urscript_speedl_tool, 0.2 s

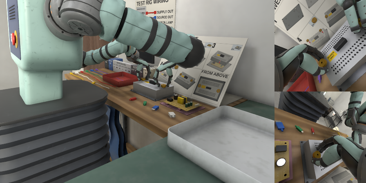R 116 262 884, 1 100 -1, -98 1 21, 27, tips 13 19 105, 20 59 105, 5 59 105. L 28 264 1003, -1 100 1, -83 0 -55, 30, tips 13 -18 104, 20 -61 105, 5 -61 106. Base. Camera 1144, 0 32 95, 100 1 0

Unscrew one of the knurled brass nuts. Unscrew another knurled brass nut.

speedl(in_tool([0.002, -0.005, -0.002, 0.01, 0.01, 2.18]), a=5) # right
rq_move(160) # right
set_thumb([0.000, -0.006, 0.000]) # right
set_index([0.000, 0.006, 0.000]) # right
set_middle([0.000, 0.000, 0.000]) # right
speedl(in_tool([0.000, 0.006, 0.001, -0.04, 0.02, 2.17]), a=5) # left
rq_move(156) # left
set_thumb([0.000, 0.000, 0.000]) # left
set_index([0.000, 0.000, 0.000]) # left
set_middle([0.000, 0.003, -0.005]) # left
set_base([0.000, 0.000, 0.00])
